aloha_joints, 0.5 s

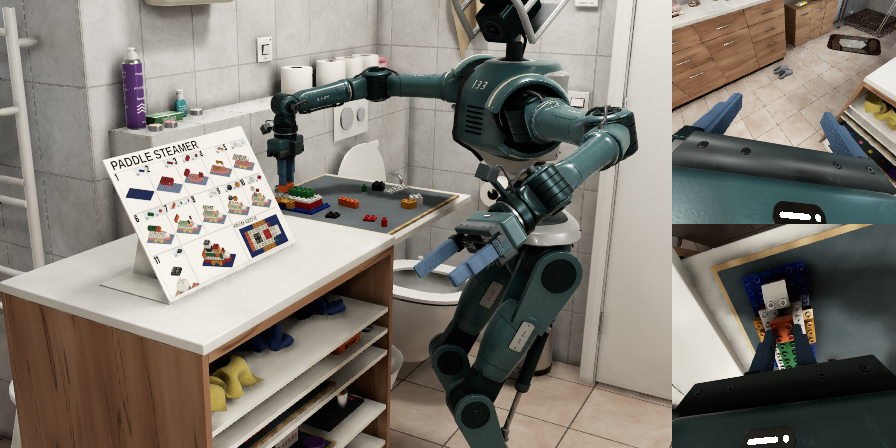R joints 88 38 -95 69 -89 83 -113, 572 -268 956, 0 0 -100, -59 -81 0, 25. L joints 68 104 -82 56 -32 32 109, 355 837 1098, 82 33 -47, 23 -94 -25, 110. Torso joints 434. Base. Camera 570 1891 1506, -6 -95 -30, -100 6 0
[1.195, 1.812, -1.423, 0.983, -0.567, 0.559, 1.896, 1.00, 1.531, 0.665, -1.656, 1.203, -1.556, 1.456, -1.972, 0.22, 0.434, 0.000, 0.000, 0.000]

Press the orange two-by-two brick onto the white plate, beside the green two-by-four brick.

[1.195, 1.811, -1.423, 0.983, -0.567, 0.559, 1.896, 1.00, 1.520, 0.666, -1.659, 1.213, -1.561, 1.444, -1.971, 0.00, 0.434, 0.000, 0.000, 0.000]
